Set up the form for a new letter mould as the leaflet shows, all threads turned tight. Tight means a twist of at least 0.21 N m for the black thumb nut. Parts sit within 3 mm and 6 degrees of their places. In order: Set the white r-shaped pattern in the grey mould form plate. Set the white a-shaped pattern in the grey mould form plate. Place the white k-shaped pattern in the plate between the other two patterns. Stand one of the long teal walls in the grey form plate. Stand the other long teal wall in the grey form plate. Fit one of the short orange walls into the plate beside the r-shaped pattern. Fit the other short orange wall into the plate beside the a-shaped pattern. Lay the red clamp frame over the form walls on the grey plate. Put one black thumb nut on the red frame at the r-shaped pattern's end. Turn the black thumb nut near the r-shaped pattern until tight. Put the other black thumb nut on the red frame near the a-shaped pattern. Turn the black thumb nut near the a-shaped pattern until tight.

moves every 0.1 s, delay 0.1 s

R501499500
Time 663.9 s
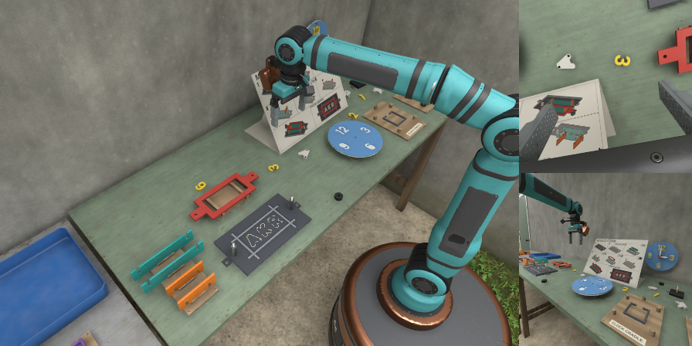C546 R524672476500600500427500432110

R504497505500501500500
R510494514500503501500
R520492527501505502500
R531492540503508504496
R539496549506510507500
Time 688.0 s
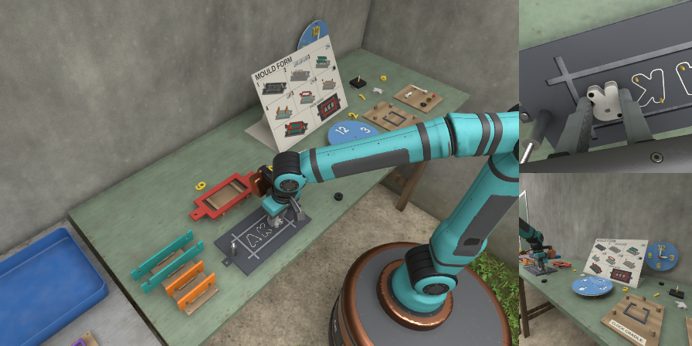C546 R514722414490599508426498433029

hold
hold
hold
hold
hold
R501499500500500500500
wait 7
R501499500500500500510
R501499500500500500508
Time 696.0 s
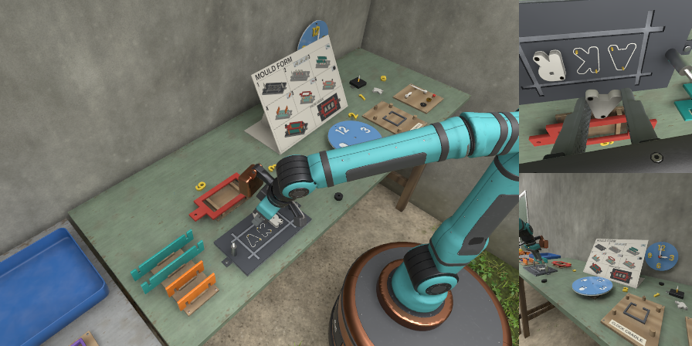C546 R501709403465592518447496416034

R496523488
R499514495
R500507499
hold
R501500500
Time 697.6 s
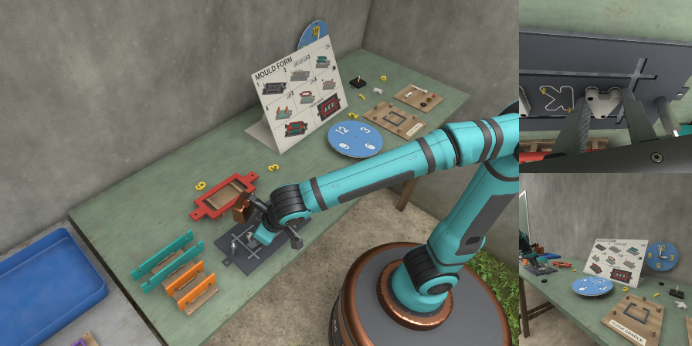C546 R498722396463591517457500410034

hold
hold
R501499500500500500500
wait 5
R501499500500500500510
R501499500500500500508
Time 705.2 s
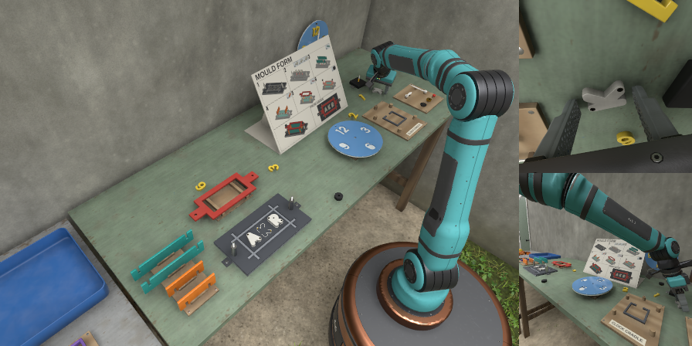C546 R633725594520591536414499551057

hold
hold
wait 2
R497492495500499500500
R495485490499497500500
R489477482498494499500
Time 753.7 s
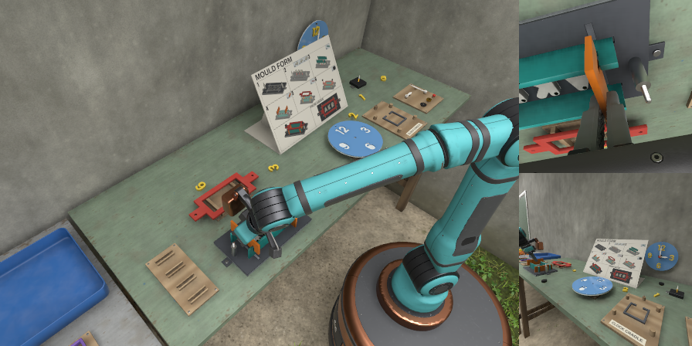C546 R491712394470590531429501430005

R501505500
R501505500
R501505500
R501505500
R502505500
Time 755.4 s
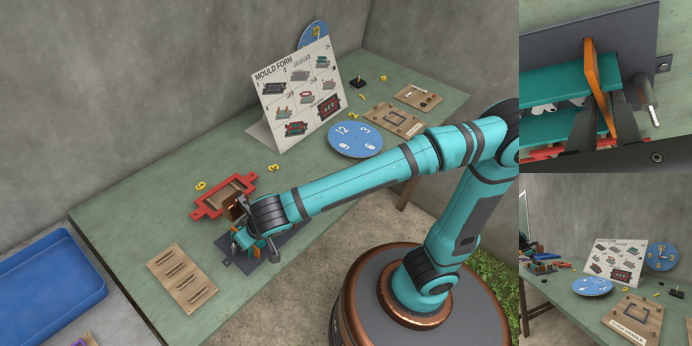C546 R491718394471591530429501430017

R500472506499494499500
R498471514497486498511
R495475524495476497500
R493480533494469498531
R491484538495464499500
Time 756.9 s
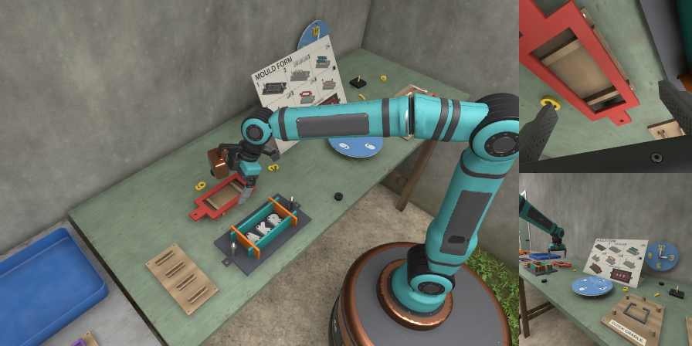C546 R480708435467593482553503416110

R492512517495480502500
R494510509497487502500
R497506505498492502500
R499503502
hold
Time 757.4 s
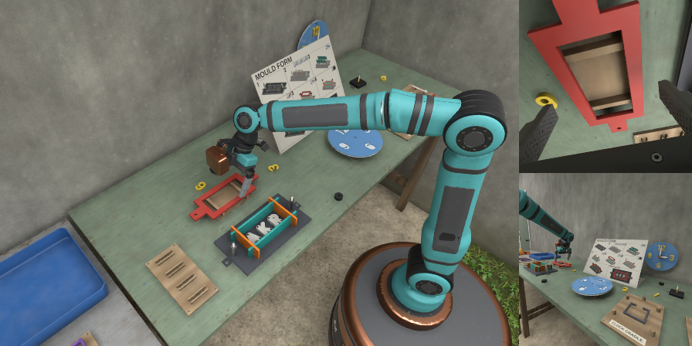C546 R478712440470591470570500428110

R501499500
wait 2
R499503498
R497509496
R495516494
R494519493
R495519493
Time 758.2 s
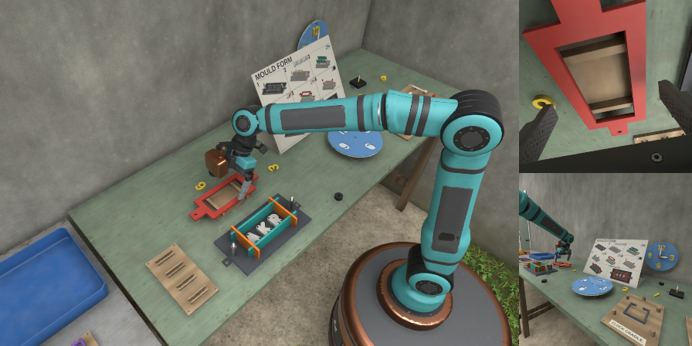C546 R476716439469591470570500428110

R496516494
R497511496
R498506498
R500503499
hold
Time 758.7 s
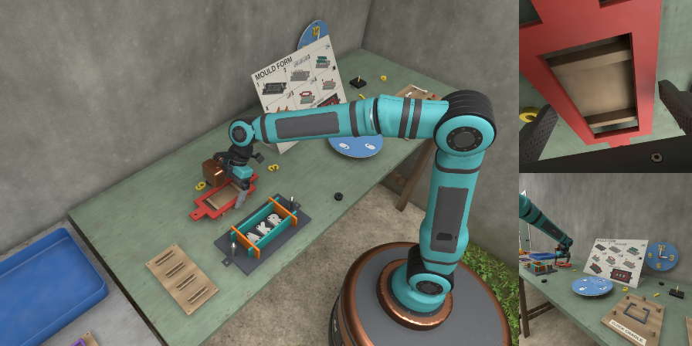C546 R474722437470591470570500428110

hold
R501498500500500500475
hold
hold
hold
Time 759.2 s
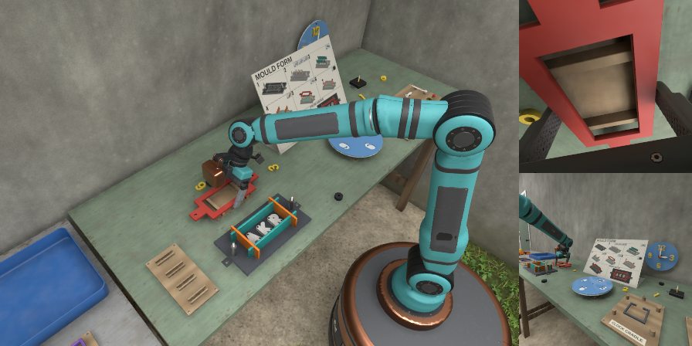C546 R474723437470591470570500428095

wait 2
R502490499
R505480496501500500500
R512470489505501502500
R521465481510502503500
R530464472514503504500
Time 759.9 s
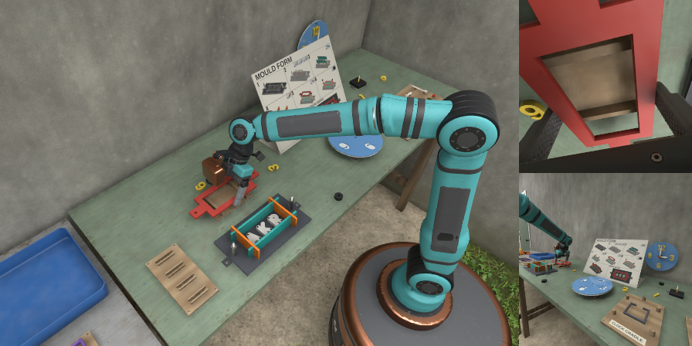C546 R475718436469591472570501428094

R537465466514503505500
R542471460508501503500
R546476455500500500500
R547486453490498497500
R546495453485497495500
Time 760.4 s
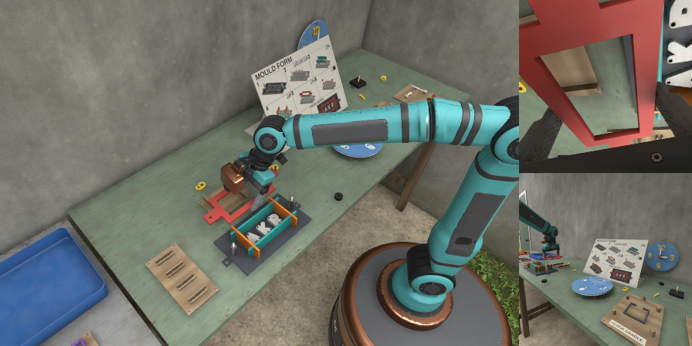C546 R490705421464592487567516427094

R537505462486497496500
R526512473491498497500
R514514485495499498500
R507511493
R503506498
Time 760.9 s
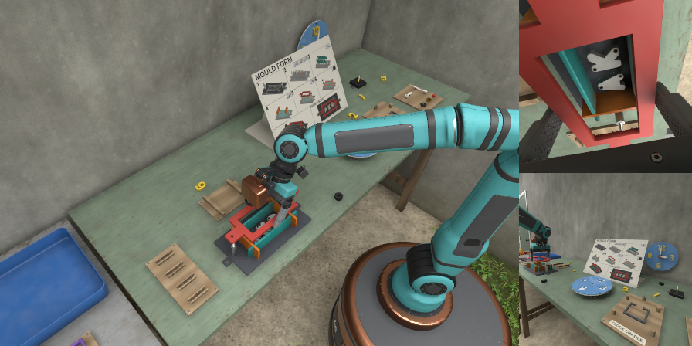C546 R504706406469591472570501428094

hold
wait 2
R501499500
R500502500
R500504500
R501505500
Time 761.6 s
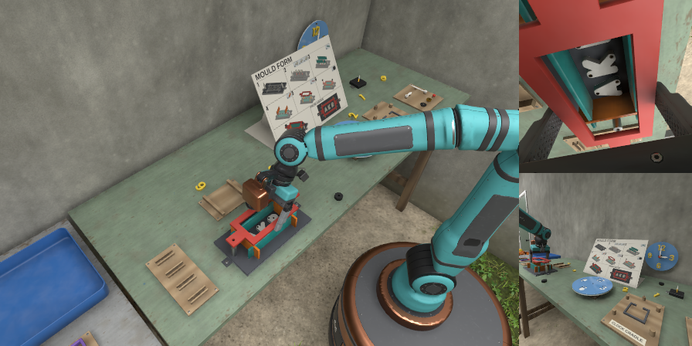C546 R505709406470591471570500428094

R501505500
R502505500
R501505500
R501505500
R501505500
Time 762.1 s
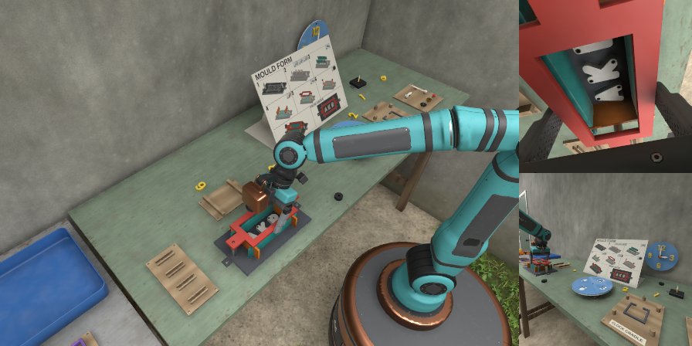C546 R505711406470591471570500428094

R501505500
R502505500
R501504500
R501503500
R501501500
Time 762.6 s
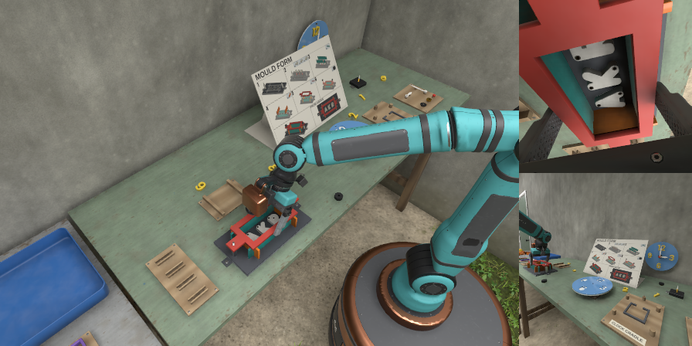C546 R505714406470591471570500428094

hold
hold
hold
R501500500501500500512
hold
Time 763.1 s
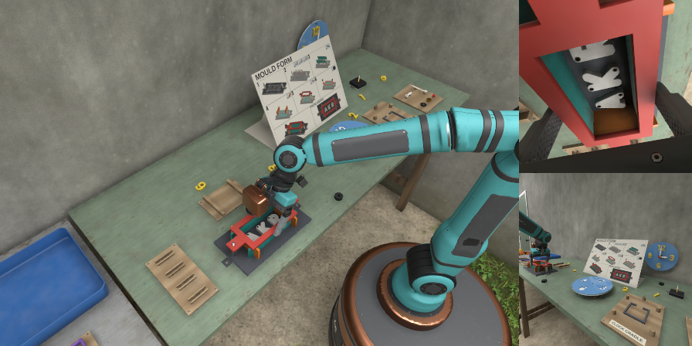C546 R505715406470591471570500428107

R501499500
R502492500
R502483502499501500500
R505476510499504499500
R508473522498508497500
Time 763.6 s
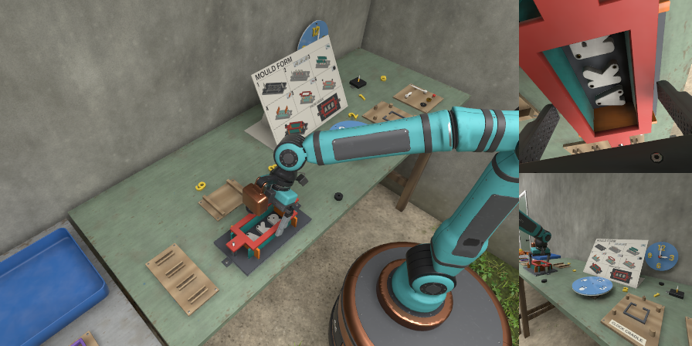C546 R505712406470591471569500428106

R516473538498514495500
R524473553498519494500
R532474563500524493500
R538476569502527493496
R541480571503529494500
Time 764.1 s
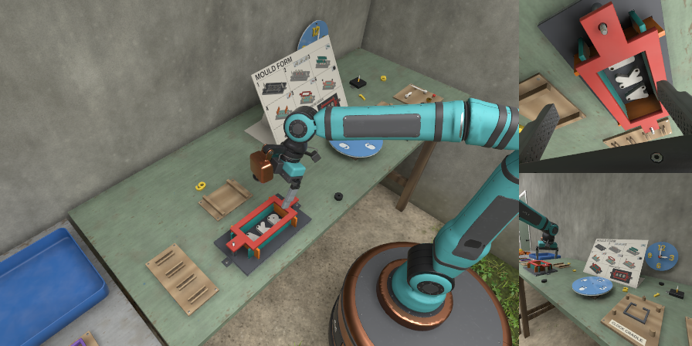C546 R513701425470592476549493413106

R542482573505531495493
R543485573507533497500
R543486573509534498492
R544488574510535500500
R544489574510535501491
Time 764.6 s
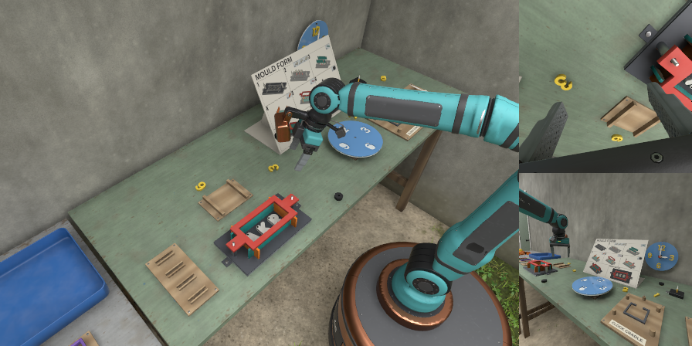C546 R531694456469595497504499400087

R545490574509536503500
R545491574508536504490
R545492574506536505500
R545494573504536505491
R545495572501536505500
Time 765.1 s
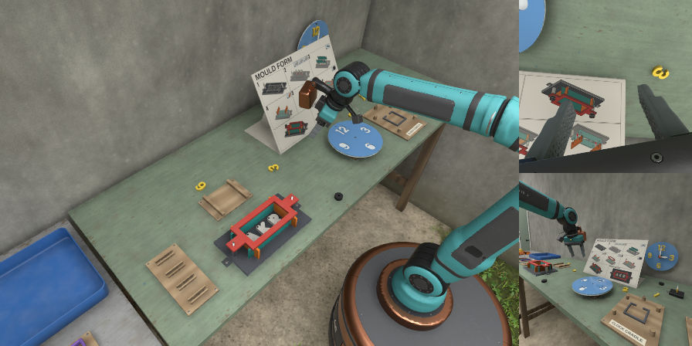C546 R549690488470592523453506412060

R545496572499536505493
R545496571497536506500
R544497572496535506494
R544499572496535507500
R543500573496535507500
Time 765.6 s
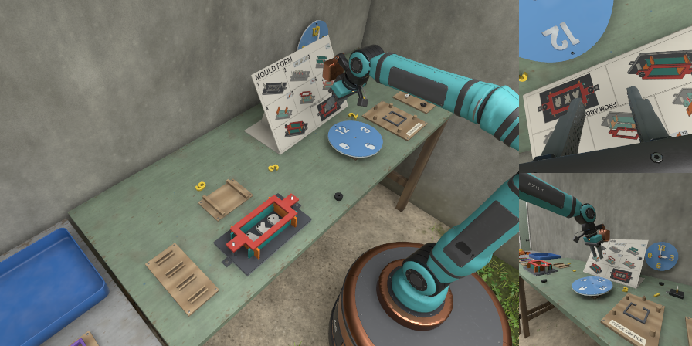C546 R568689518477591533415497447046

R542502572494535506500
R541502571491534506500
R540504571487534505500
R538506571485534504500
R536508572484533503500
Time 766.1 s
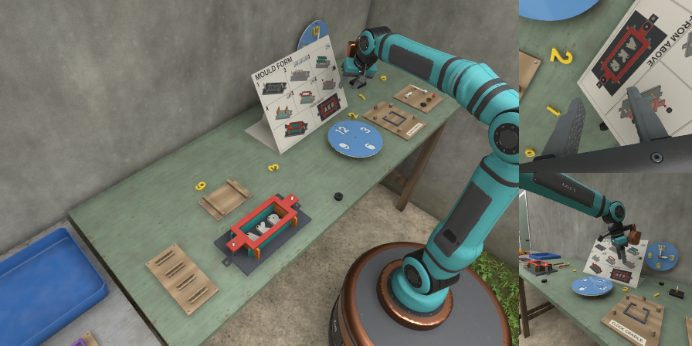C546 R586690549485594530401485497046

R534510572483533502500
R531512572483532501500
R528514572484532500500
R520518572486531498500
R512522573488531497500
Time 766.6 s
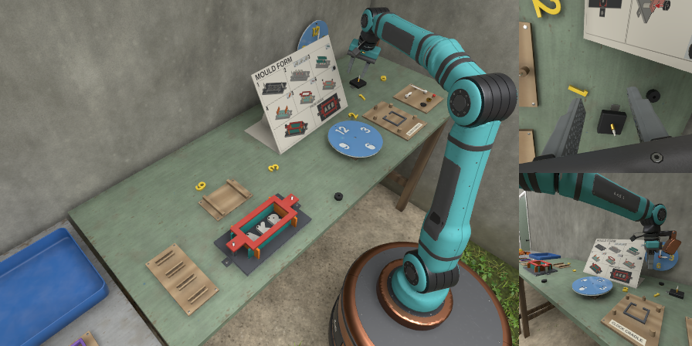C546 R600696583493599509415489551046

R498528568490530497500
R483533562493528497500
R471533546496524497500
R465529530498519498500
R468522515500514499500
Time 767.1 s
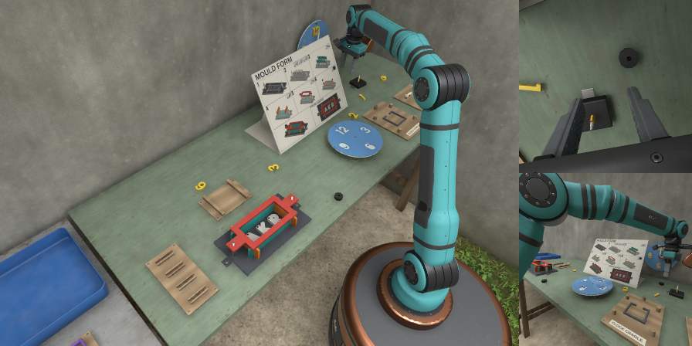C546 R593709608499600500441500581046

R475514506500510499500
R483508502501506499500
R492503500
R497500499
hold
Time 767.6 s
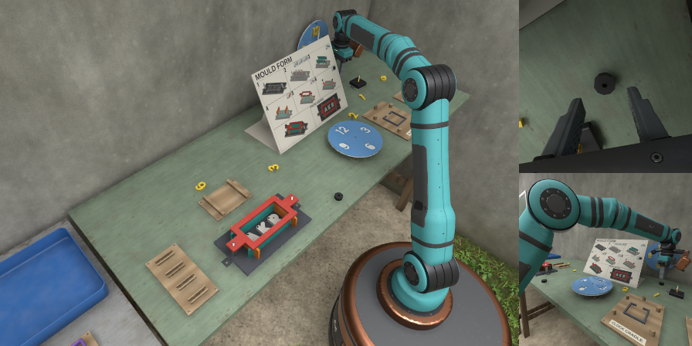C546 R587714610500600500449500586046

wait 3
R500498498
R499498497
hold
hold
R500498499
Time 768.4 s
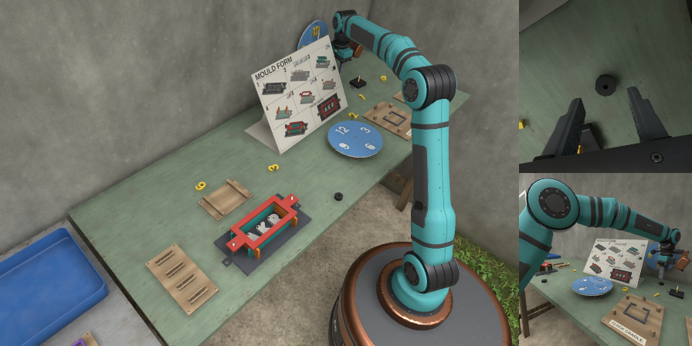C546 R586714610500600501449500586046

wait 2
R500502499
R500507498
R500515499
R500521499
R500522499
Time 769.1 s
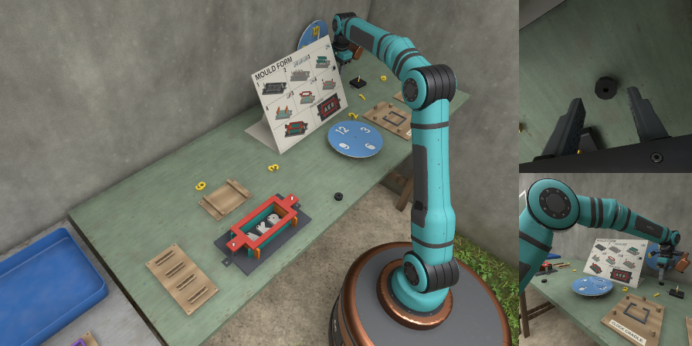C546 R586717610500600500449500586046

R500519499
R500514498
R500509499
R500505499
R500501499
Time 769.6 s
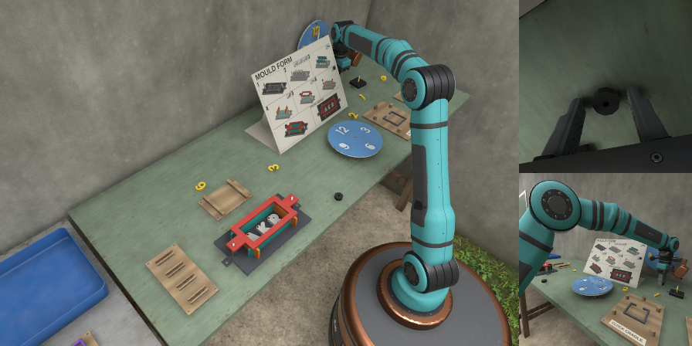C546 R586725610500600500449500586046

hold
R500498499500501500469
hold
hold
hold
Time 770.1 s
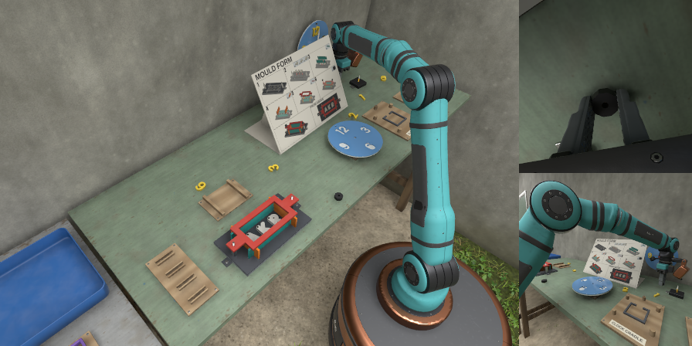C546 R586725610500600500450500586025

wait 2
R504493498
R510487497500499500500
R520481494500498500500
R528477490500495500500
R537471480501487500500
R541464469503478500500
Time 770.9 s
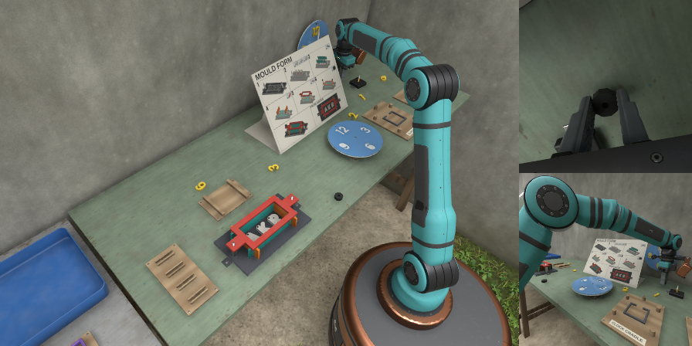C546 R593719608500600500447500585025

R536460454506469500500
R526460443508465500500
R511464435511463499500
R500469433512462499500
R490474434514462498500
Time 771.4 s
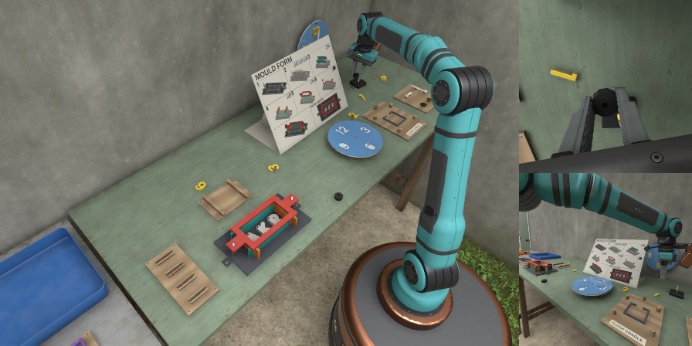C546 R605704587498599510414493551025

R484478436515463497500
R480482438515463497500
R477483439515463496500
R475486439514463495500
R472486439514463494500
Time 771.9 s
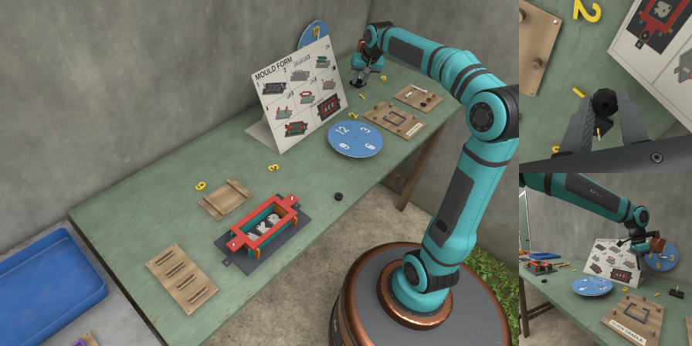C546 R598697563492596527400492501025

R471488439512463493500
R470489439510462492500
R469491439508462491500
R468492439506462490500
R467493438505462490500
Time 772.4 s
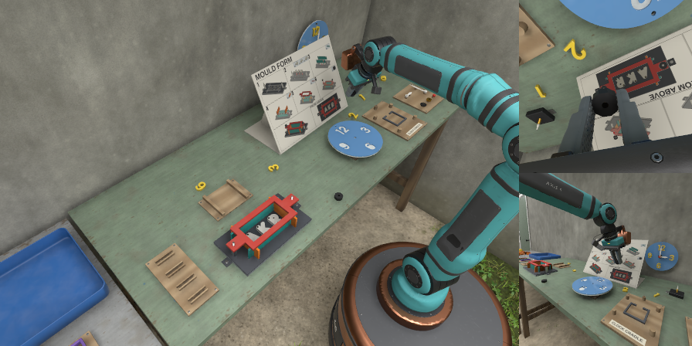C546 R585692534484591538419509443025

R466494439504461490500
R466495439504461490500
R465496439504461490500
R465496438503461490500
R465497438502461490500
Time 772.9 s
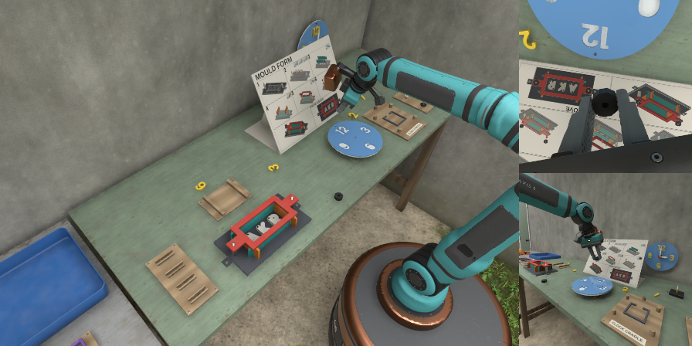C546 R571690511478591534460524411025

R465498438499462489500
R466499439498462488500
R466499438496462487500
R466500438495462487500
R466501437494463486500
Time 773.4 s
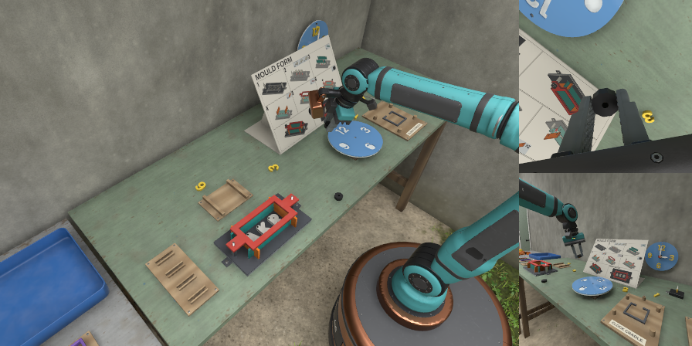C546 R555690482478596520525525406025

R466503437494463486500
R465503436495462486500
R464504434495462487500
R464506432495462489500
R464509431496463490500
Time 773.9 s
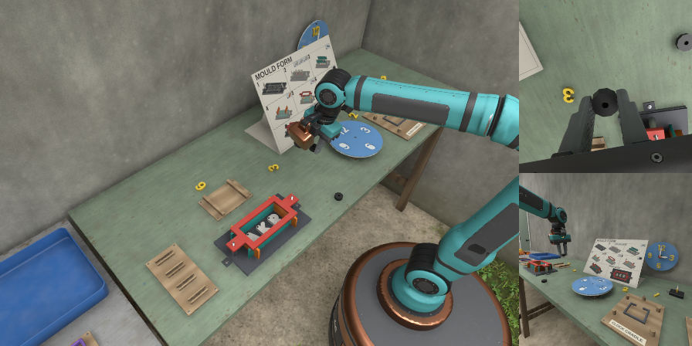C546 R540692455492599506575510434025

R467510434497466493500
R471512440498470495500
R479511453498477497500
R486510466498484498500
R493508482
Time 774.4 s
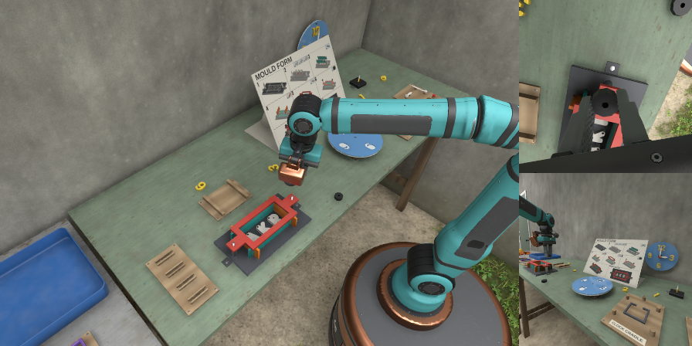C546 R528696431499600501596501472025

R497507492499497500500
hold
hold
hold
hold
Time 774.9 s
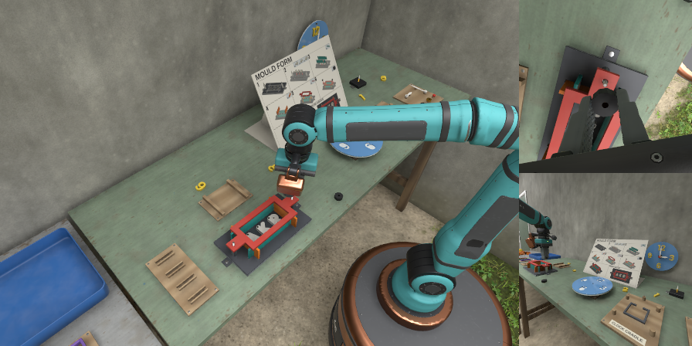C546 R526699426500600500598500479025

hold
R501499500
R502500501
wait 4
R501500500
R501502500
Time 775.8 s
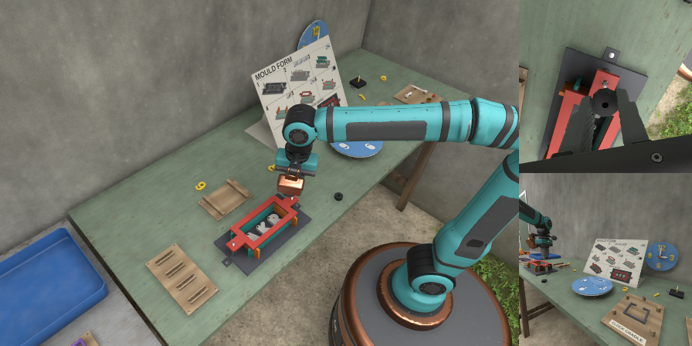C546 R527699427500600500598500479025

R501504500
R501505499
R501505499
R501506499
R501506500
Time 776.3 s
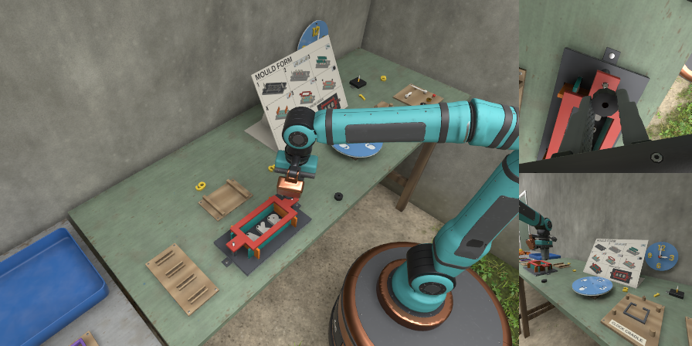C546 R527702427500600500598500479025

R501506500
R501506500
R501506500
R501506500
R501505500
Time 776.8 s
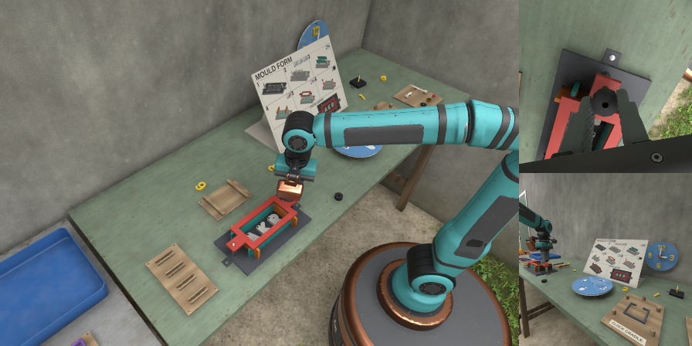C546 R526705427500600500598500479025

R501505500
R501505500
R501506500
R501506500
R501506499
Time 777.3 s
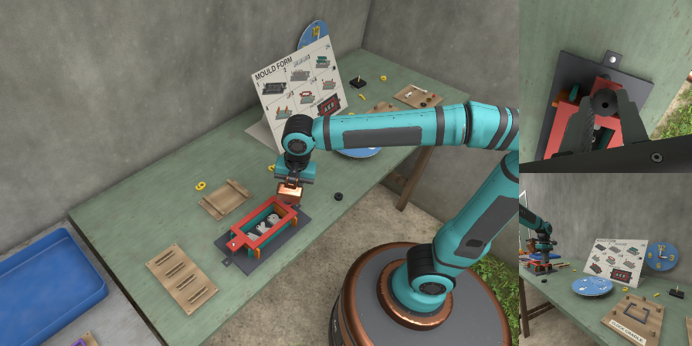C546 R526707427500600500598500479025

R501499500
hold
hold
hold
hold
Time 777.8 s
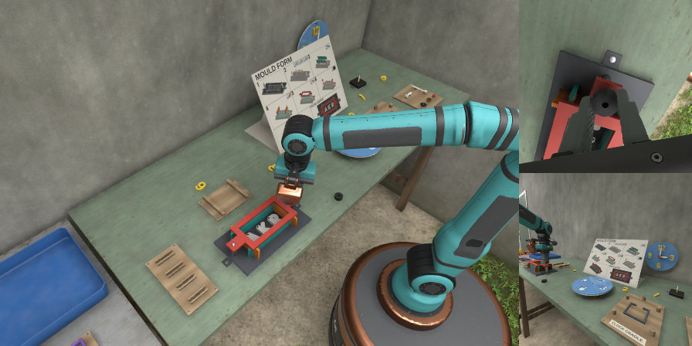C546 R526708427500600500598500479025

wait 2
R501498500
R501497500
R502496500
hold
R502499499
R501502499
R501504499
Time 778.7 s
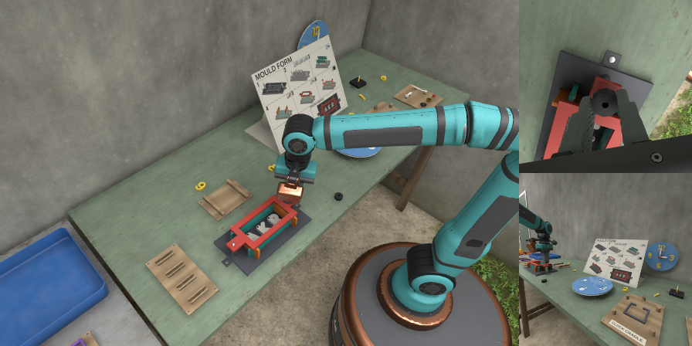C546 R527707427500600500598500479025

R501505500
R501505500
R501505500
hold
R502501500
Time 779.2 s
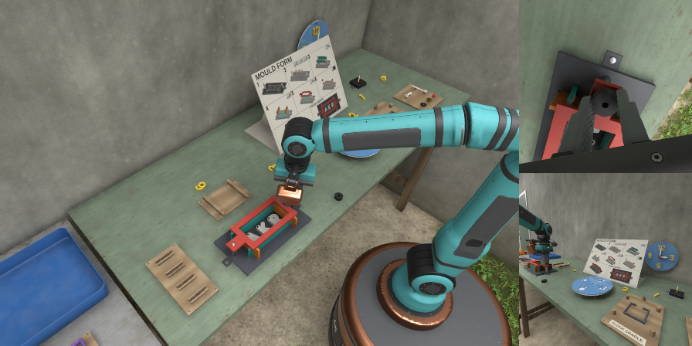C546 R526709427500600500598500479025

hold
hold
R502501501500522500500
R501501501500545500500
R501501501500563500500
R502501501500568500500
